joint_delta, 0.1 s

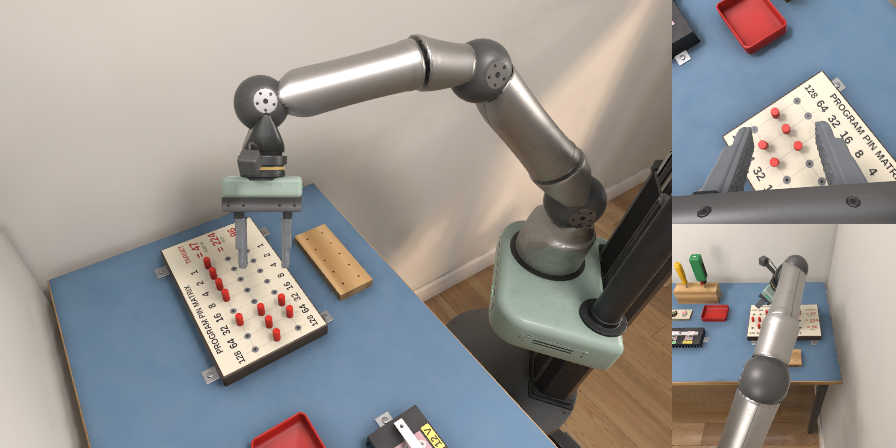R joints -15 39 31 60 16 74 -76, 526 439 978, -20 54 -81, 94 35 0, 50. Torso joints 332. Base. Camera 299 847 1499, 20 -69 -70, -95 -31 3

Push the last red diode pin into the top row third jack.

R482484482516466506518500 B500500500
